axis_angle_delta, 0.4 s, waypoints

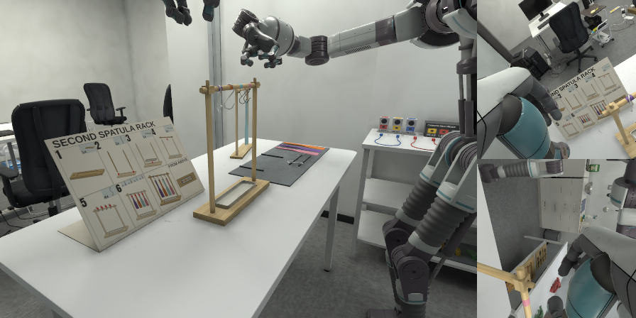R 631 131 439, 11 82 -56, -99 6 -11, 22, tips 25 29 133, 25 87 135, 9 54 92. L 670 529 532, -2 0 -100, -97 25 2, 38, tips 21 -29 153, 29 -87 154, 6 -87 154. Base. Camera 420 1089 420, 27 -91 -30, -96 -28 -1

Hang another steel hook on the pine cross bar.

right position: -3.0 -12.0 -8.7; rotation: -0.46 0.62 -0.64 28.4; gripper: 2.2; thumb: 0.0 0.0 0.0; index: 0.0 0.0 -0.1; middle: 0.0 0.0 0.0
left position: 0.0 0.0 0.1; rotation: 0.86 -0.51 0.10 0.1; gripper: 3.9; thumb: 0.0 0.0 0.0; index: 0.0 0.0 0.0; middle: 0.0 0.0 0.0
base: 0.0 0.0 0.0
